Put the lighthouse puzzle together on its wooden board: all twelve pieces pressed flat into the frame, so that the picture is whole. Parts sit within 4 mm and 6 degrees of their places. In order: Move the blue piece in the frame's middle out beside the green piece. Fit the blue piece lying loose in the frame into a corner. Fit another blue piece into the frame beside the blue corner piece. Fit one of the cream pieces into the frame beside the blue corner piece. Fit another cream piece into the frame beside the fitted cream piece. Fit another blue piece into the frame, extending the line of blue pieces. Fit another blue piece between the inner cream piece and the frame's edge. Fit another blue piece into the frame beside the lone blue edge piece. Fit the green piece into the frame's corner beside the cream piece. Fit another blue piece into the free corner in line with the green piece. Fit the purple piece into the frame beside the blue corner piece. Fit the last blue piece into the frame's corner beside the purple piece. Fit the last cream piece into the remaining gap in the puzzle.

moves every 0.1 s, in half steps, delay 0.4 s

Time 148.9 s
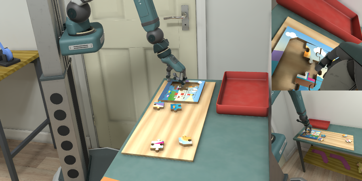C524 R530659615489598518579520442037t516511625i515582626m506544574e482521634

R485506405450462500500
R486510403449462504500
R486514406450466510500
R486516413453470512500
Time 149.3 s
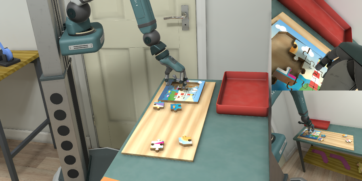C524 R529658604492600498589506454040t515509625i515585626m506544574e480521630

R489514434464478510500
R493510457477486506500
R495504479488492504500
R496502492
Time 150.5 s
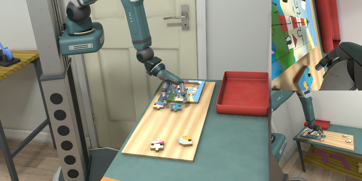C524 R525663573496583445600499492039t515509625i515583626m506544574e480532616

Rt500503500i500494500
R500500500501502498500t500504500i500494500
R501500498511510498500t500504500i500494500
R502498497522520496500t500505500i500494500
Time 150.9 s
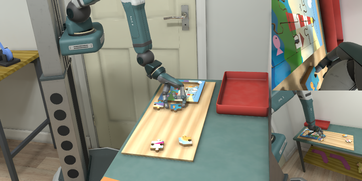C524 R525666572496583445600499491033t515513625i515577626m506544574e481535615

R503496492538538490500t501501500i500496500
R502496489549554485500t501504499i501496499m500500499
R502496489553566478500m500500497
R498498492548568475500t502506499i501495499
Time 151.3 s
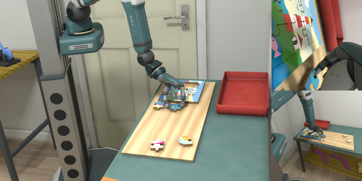C524 R525666572495586449599498487027t514516625i515572626m506544574e481535615

R497498493536556479500i500495499m500500497
R499498494523538484500
R499500497511520491500
hold
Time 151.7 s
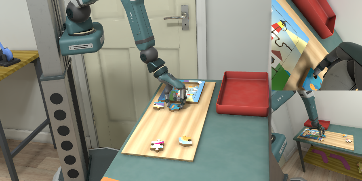C524 R525666572493598484586497449025t514517624i516570625m506544572e478532614

R500500500
hold
Rt500503500i500496500m500500499
Rt500501500i500499500m500500499
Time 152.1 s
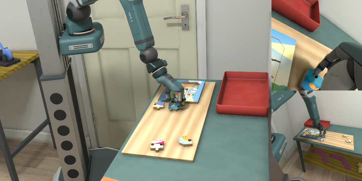C524 R525666572501600499572499430025t515517624i515570625m506544570e477532613

Rt500499500i500501500m500500501
R500498500t500497500i500503500m500500501
hold
hold
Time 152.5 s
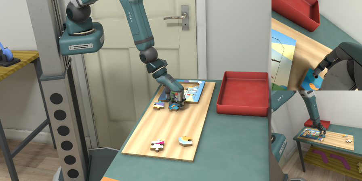C524 R525666572501600499572498430025t515517624i515570626m506544570e477532613

Rt500501500i500504500m500500501
Rt500503500m500500502
Rm500500503
hold
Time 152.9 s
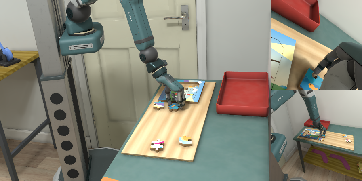C524 R525665572501600499572498430029t515514624i515573626m506544570e477532613

hold
Rm500500501
Rt500501500i500497500
Rt500505500i500494500
R500502500i500494500
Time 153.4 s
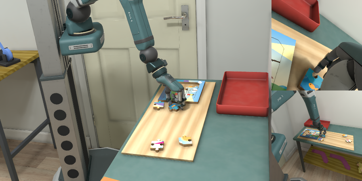C524 R525665572501600499572498430028t515517624i515577626m506543573e477532613

Rt500505500i500493500
Rt500502500i500495499
Rt500503500m500500498
Ri501496499m500500497
R499498502t500503499
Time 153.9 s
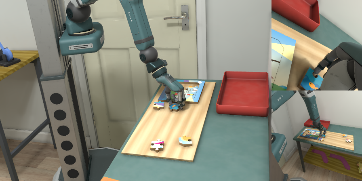C524 R525665572501600499572498430025t515519624i515574626m506543574e477532613

R499492502m500500497
R499484502
R501474503498500499500
R501468523495496494500
R503470553487490487500
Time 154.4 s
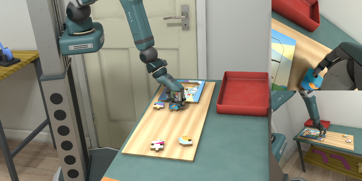C524 R525665572501600499572499430024t515519625i515572626m506543571e477532613

R506474587482484480500
R510478610480480477500
R511486626485476480500
R513492630492474490500
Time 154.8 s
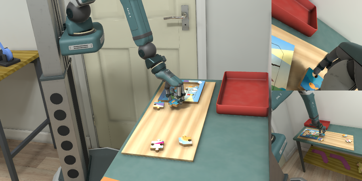C524 R526660574504600496573494432024t515518624i515572626m506544569e476528615

R518502631502472501500
R522512628509470516500
R520522620513472523500
R520524606514476529500
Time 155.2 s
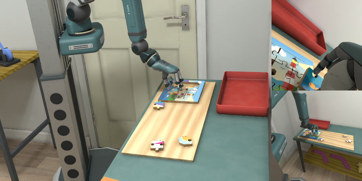C524 R528656596519597486580476445025t515518624i515572626m506544569e479525624

R516522576510482524500
R510518546507490514500
R505512521503496507500
R503504509
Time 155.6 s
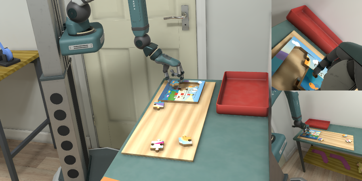C524 R531659621511599494591488461025t515518624i515572626m506544569e485523636

hold
R501500503500500500500
R500500500
R500502500503502499500
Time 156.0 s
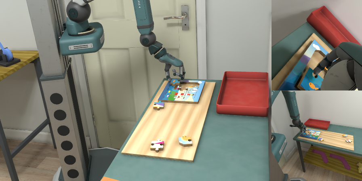C524 R532662629502600499594498467025t515518624i515572626m506544569e487523641

R498504499503504499500t501504500
R498506499503504499500
R498506499
R500506500
hold
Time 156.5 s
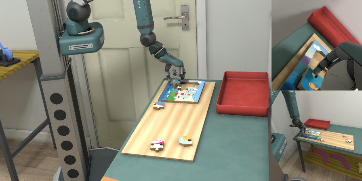C524 R532662629501600499594498467025t515518624i515572626m506544569e488523641

hold
Rt501502500i500498500
R500500500t500501500i500499500
Rt500499500i500501500
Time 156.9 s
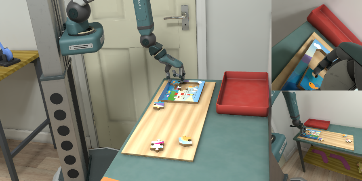C524 R532663629502600500594499465024t515519624i515572626m506544569e488524641

Rt500496500i500503500
Rt500494500i500507500
Rt500488500i500513500m500500502
Rt500488500i500509500m500500504
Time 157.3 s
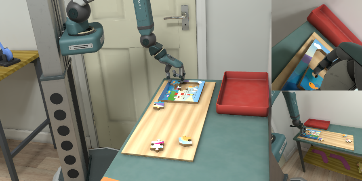C524 R532663629501600500594499465025t515519624i515573626m506544569e488524641

Rt500489499
Rt500498500m500500503
R500498500t500503500i500499500
R500494500t500505500
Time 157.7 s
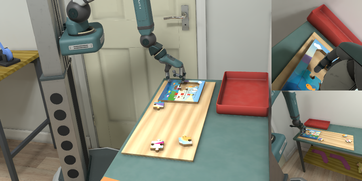C524 R532663629502600500594499465033t515513625i515580626m506543570e488524641

R500484500
R494478498502502501500t500502500
R474480499503504507500
R457486500505504513500
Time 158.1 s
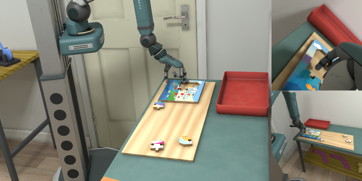C524 R532663629502600500594499465043t515506624i515585626m506543574e488524641

R455494499505504513500
R465502498503504509500
R481512499501502506500
R493520500
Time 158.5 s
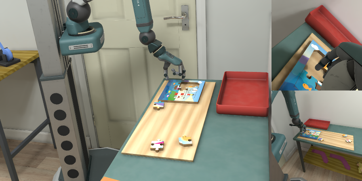C524 R530660629500600501593501464040t515509624i515584626m506543574e485521642

R500522500
R500518500
R500510500500500500500
R497504501
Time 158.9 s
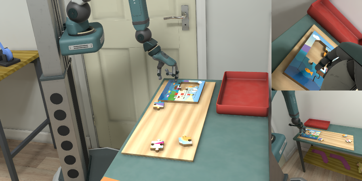C524 R522660629493600504592508462039t515509624i515584626m506543574e483518641

R500492500i500501499
R500482500
R500484500
hold
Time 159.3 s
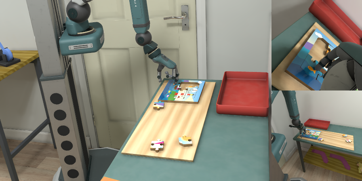C524 R522662629494600504592507462039t515509624i515583626m506543574e485521640

hold
R499498497500502500500t500499500i500501501
R495496487501508496500t500495500i500504501
R488496468501518488500
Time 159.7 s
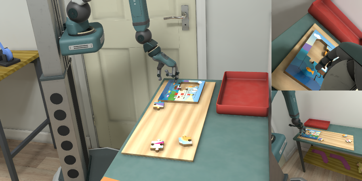C524 R522660629493600504592508462039t515509624i515584625m506543574e483519641

R479494438501534477500i500503500
R470494412503548471500
R463494395505556467500
R460496388507558468500
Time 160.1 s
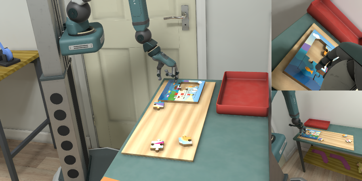C524 R522660628494600505591507460041t515508624i515586626m506543574e483519640

R460500384511558473500
R462506382513556480500
R461512387517552485500
R464516396518546491500
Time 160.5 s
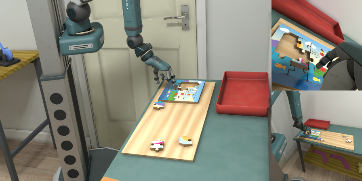C524 R518658613514599506575493434046t515505624i515589626m506543574e480521630

R473514419516536494500
R481510446511524495500
R489504473
hold
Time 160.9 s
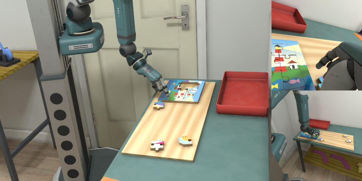C524 R511659590532595506543492410047t515505624i515589626m506543574e474525617

hold
hold
R498510499502500501500t500505500i500496500
R498520499
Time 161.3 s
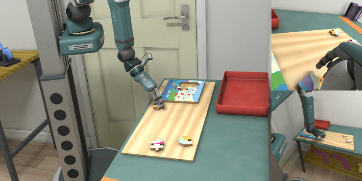C524 R508661579537593508525499403047t515505624i515589626m506543574e470527611

R498522499500500500500t500505500i500496500
R500520500t500504500i500496500
Rt500504500i500496500
Rt500504500i500496500
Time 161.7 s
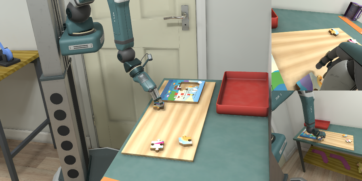C524 R507663578536593508525499403044t515506624i515587626m506543574e470528611

Rt500503500i500495500
Rt500503500i500495500
R500500500497490508500t500503500i500495500
R503500499493478517500t500504500i500495500
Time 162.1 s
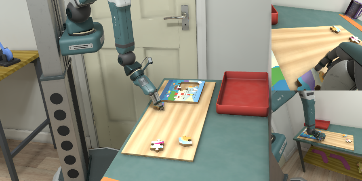C524 R507666578536593508525499403036t515512624i515582626m506543574e471531609

R507498500487460530500t500504500i500494500
R509498501480446540500t499502500i500497500
R508498506474434542500t499503499m500500498
R509500508469430542500m500500497
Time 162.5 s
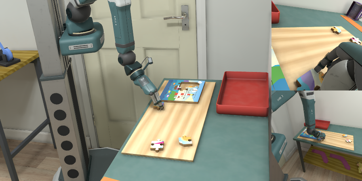C524 R507666578532594508529498404031t515515624i515577626m506543574e471531609

R506500509465430537500t500505499i500495499
R506500509463434530500t500504500m500500497
R503502509468450522500
R501502506477466513500
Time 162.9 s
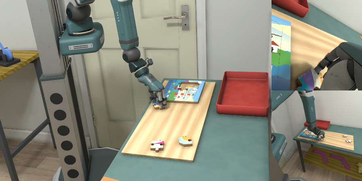C524 R508666579504600500565497424030t515515624i515576626m506543573e472528612

R501502503488482507500
R502500501496494502500
hold
hold
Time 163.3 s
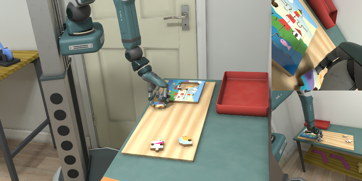C524 R508666579489596475590499456029t515515624i514575625m506543570e474528614

Rt500503500i501497500
Rt500501500i500499500
Rt500499500i500501500
Rt500497500i500503500
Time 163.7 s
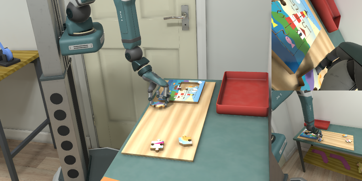C524 R508666579489595471592499461029t515515624i514575625m506543570e474528614

hold
Ri500502500
Rt500501500i500503500m500500501
Ri500502500m500500503
